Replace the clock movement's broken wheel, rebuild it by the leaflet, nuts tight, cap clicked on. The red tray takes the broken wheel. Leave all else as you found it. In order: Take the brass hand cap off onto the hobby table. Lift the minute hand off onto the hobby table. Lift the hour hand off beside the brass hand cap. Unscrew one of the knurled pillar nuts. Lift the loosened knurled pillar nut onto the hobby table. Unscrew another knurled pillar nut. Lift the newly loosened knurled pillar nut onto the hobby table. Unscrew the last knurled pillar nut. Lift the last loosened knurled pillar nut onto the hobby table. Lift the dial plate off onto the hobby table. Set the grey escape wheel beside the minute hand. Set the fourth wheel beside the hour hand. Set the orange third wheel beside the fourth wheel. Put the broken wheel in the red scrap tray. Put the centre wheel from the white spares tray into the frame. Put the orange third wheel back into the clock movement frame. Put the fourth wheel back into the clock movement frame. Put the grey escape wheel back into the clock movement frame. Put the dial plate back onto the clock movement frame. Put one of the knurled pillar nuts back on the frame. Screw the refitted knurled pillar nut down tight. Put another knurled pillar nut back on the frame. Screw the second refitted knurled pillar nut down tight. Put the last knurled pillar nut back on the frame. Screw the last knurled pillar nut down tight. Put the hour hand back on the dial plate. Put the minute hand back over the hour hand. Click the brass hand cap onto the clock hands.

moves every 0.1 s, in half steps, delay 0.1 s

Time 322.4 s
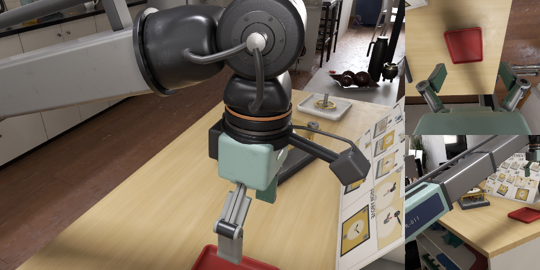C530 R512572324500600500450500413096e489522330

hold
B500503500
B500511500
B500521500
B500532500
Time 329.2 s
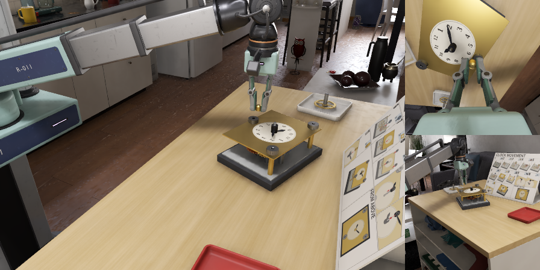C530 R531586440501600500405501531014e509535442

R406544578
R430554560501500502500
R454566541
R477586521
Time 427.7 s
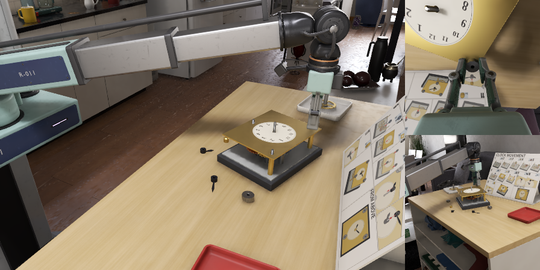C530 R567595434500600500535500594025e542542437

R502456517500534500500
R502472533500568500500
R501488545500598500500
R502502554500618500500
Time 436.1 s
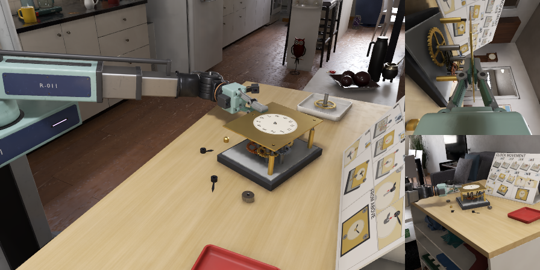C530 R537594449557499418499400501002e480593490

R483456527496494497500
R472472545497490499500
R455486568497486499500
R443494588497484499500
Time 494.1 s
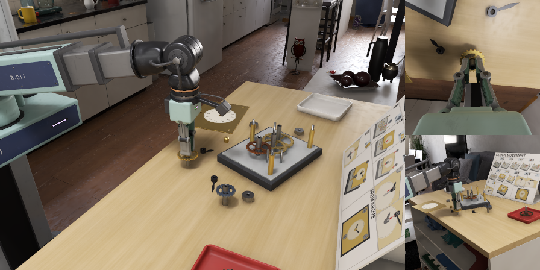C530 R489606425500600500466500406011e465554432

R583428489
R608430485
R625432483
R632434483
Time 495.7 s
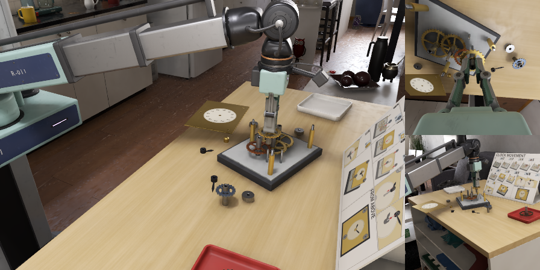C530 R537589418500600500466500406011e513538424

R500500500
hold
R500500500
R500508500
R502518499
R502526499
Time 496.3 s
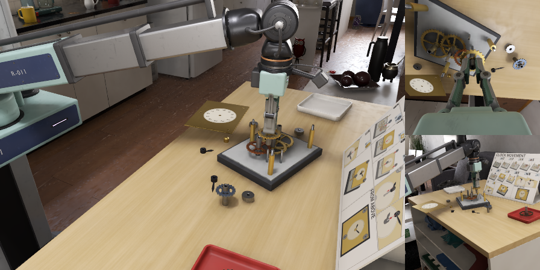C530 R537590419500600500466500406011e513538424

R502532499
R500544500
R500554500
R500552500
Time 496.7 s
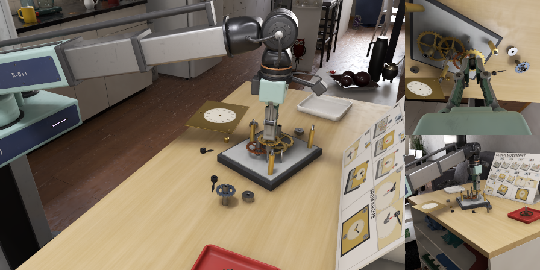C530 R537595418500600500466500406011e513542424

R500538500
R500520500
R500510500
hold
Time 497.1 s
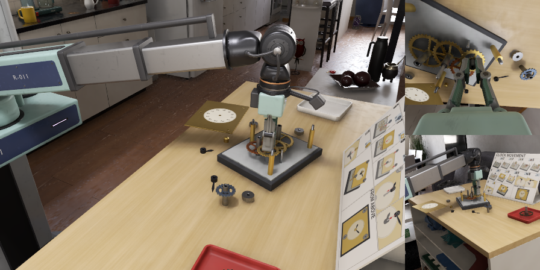C530 R537602418500600500466500406011e513549424

hold
hold
R500500500500500500516
hold
hold
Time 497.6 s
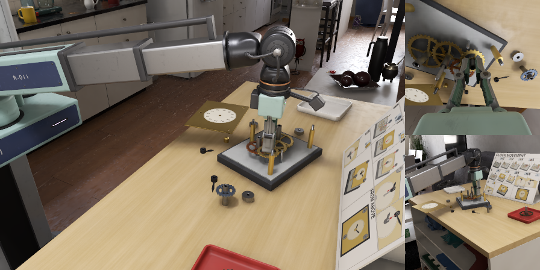C530 R537602418500600500466500406011e513549424

hold
hold
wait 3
R500486500
R500466500
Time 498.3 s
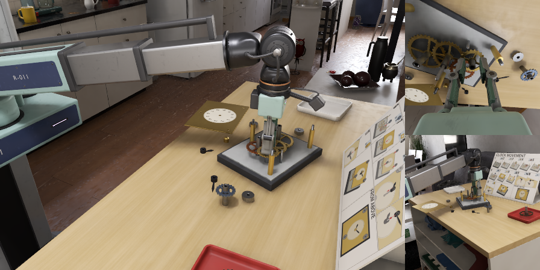C530 R537602418500600500466500406027e513549424

R500440500
R496424497
R488430486
R472448470
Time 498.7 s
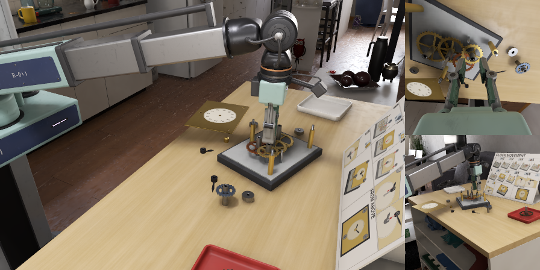C530 R537593418500600500466500406027e513542424

R453478446
R433500427
R419518412
R412528404
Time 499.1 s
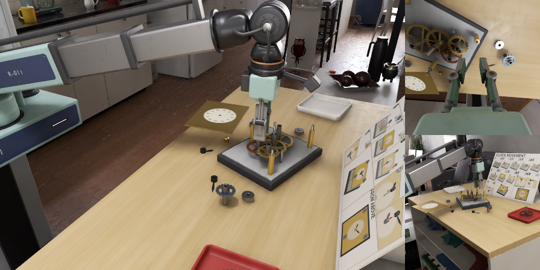C530 R531589411500600500466500406027e507537418

R411536402
R415540405
R429536423
R449526443
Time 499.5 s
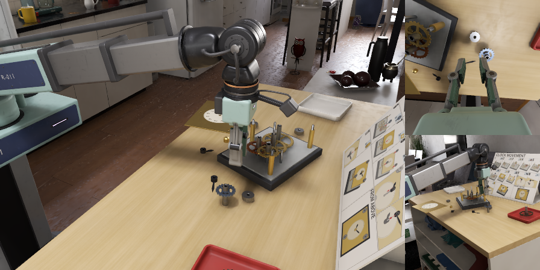C530 R515595394500600500466500406027e494542405

R471516468
hold
hold
hold
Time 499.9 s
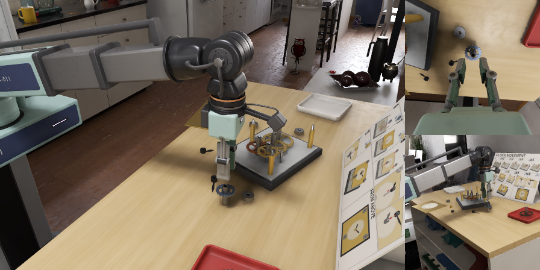C530 R510597389500600500466500406027e488545399

hold
R499514498
R499526498
R499542498
R500548500
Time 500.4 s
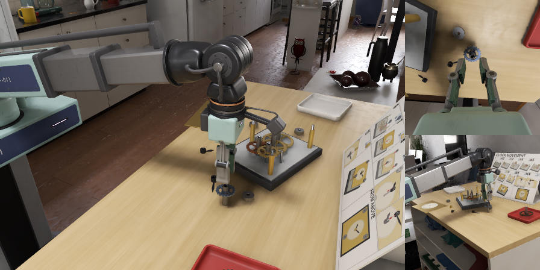C530 R510600389500600500466500406027e488547399

R500544500
R500534500
hold
R500508500
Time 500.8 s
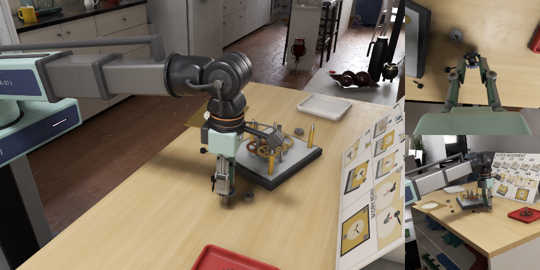C530 R510607389500600500466500406027e487553399

hold
R500500500500500500473
R500500500
hold
hold
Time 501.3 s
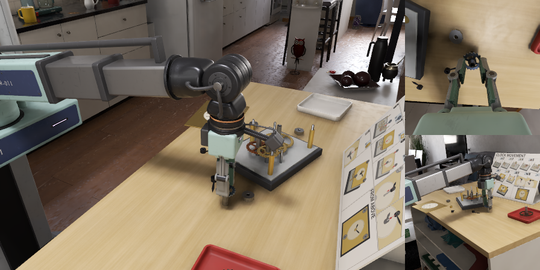C530 R510607389500600500466500406027e487554399

hold
hold
hold
hold
R500486500
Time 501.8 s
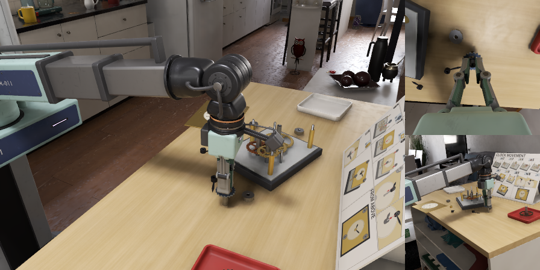C530 R510607389500600500466500406011e487554399

R504468503
R513442511
R526424522
R545412537
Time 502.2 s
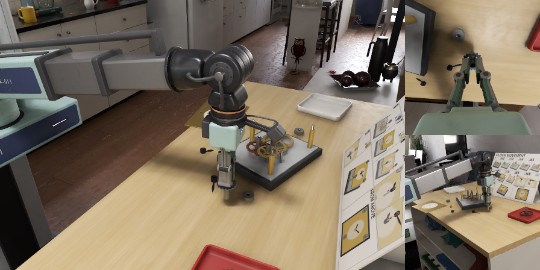C530 R511601389500600500466500406011e488550400

R561408549
R573412560
R581418570
R589438577
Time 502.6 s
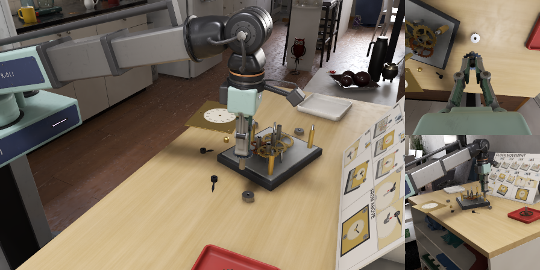C530 R519589396500600500466500406011e496538405

R595456583
R595478579
R587492573
R572514561
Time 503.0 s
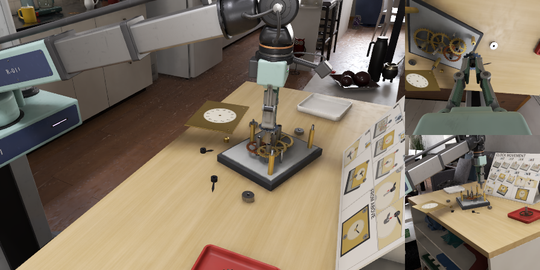C530 R535580410500600500466500406011e510530415

R555532548
R534542529
R517544516
R508530507
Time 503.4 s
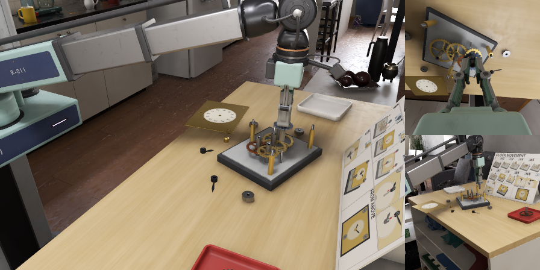C530 R544585417500600500466500406011e520533422

hold
hold
R500502500
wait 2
R500508500
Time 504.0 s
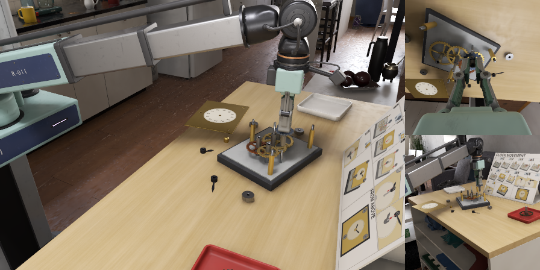C530 R545588417500600500466500406011e521536423

R500518500
R500526500
R500532500
R500544500
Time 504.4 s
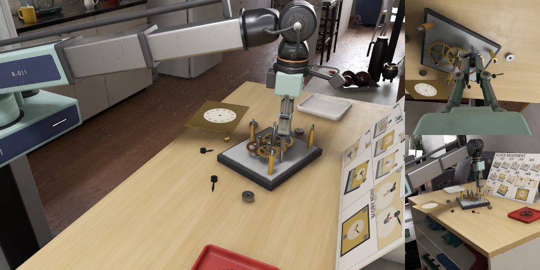C530 R545590417500600500466500406011e521538423

R500554500
R500552500
R500538500
R500520500
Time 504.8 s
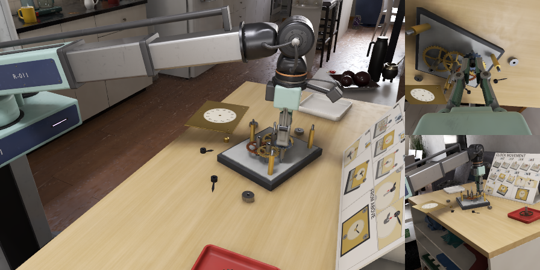C530 R545598417500600500466500406011e521545423

R500510500
hold
hold
hold
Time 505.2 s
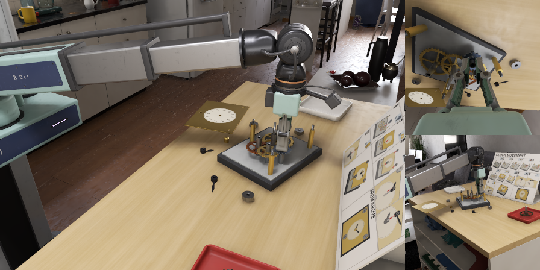C530 R545601417500600500466500406011e521547423

R500500500500500500516
hold
hold
hold
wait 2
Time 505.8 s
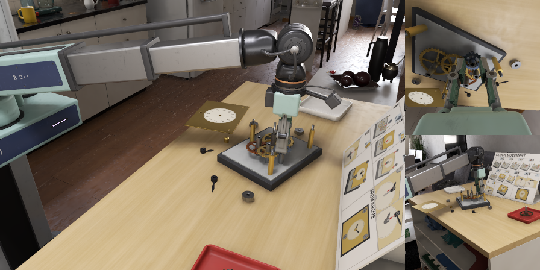C530 R545601417500600500466500406027e521547423

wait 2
R500484500
R500464500
R500436500
R497418504498500501493
R489422517492496502500
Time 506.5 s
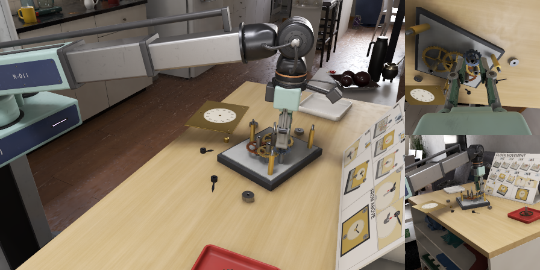C530 R545597417500600500466500406027e521544423

R475438538481494503500
R458462566468488504500
R444482589456482503500
R434492606446476502500
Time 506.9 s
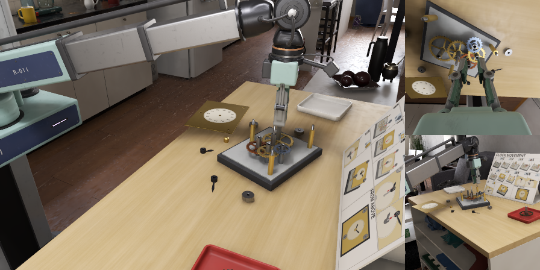C530 R542585422499600492469492405020e518534432

R427496614441472500500
R426496619439468496500
R425498622438466495500
R425502622439462492500
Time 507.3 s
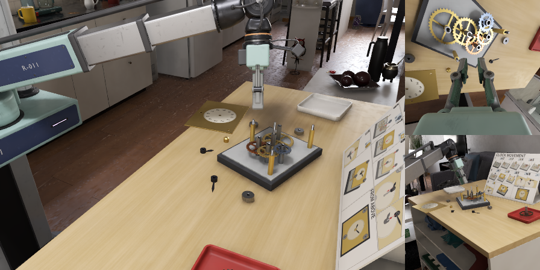C530 R532584438501594466480467408020e505537462

R425508622440460489500
R427518621441458487500
R429524622442456486500
R431532621443452483500
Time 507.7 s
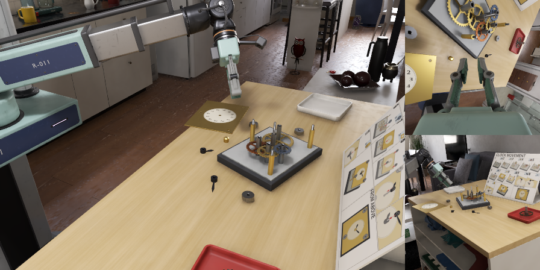C530 R519585460518574435498435424020e485548492

R431536621443450483500
R431540621444446480500
R431540621446444479500
R431540621447442478500
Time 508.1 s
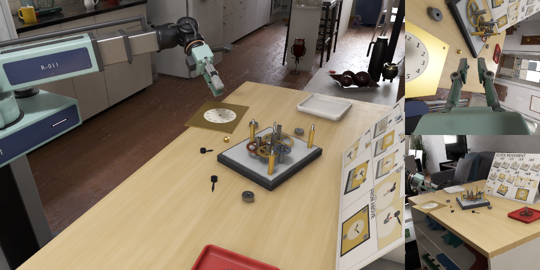C530 R508591479543548423508414450020e461565513

R432540623449440477500
R432542623451440476500
R434540617455442476500
R446534597464450479500
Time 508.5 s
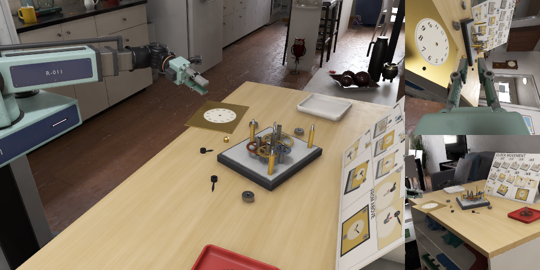C530 R499597497567523430508403477020e437584524

R461524571474462485500
R477514542485476492500
R491508521
R498504508497496499500
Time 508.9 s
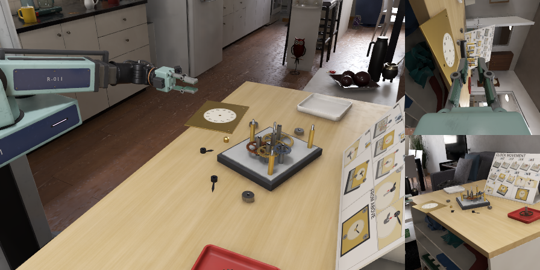C530 R490602512585502448501400498020e422596526

hold
hold
hold
R499514498
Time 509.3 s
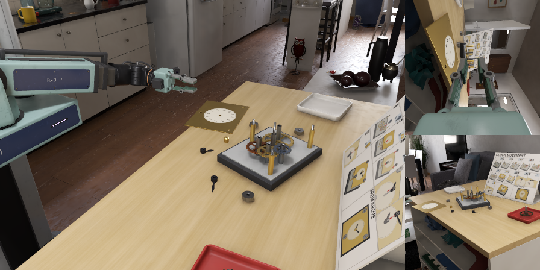C530 R490602514587500450500400500020e422597526

R499530498
R500558500
R502578499
R504586498
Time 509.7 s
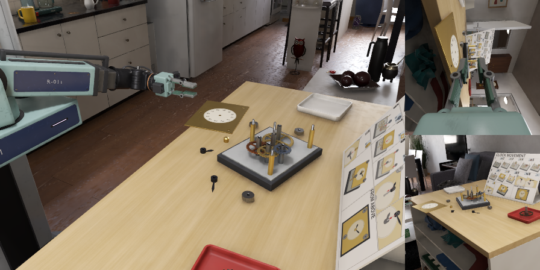C530 R490608513587500450500400500020e422600526

R506580494
R517558489
R529536482
R542518477
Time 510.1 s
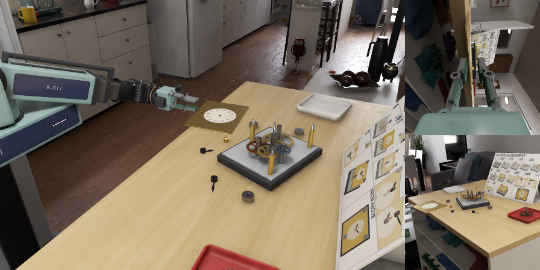C530 R491619513587499450500400500020e423610526

R546506475
R540502478
R532500483
hold
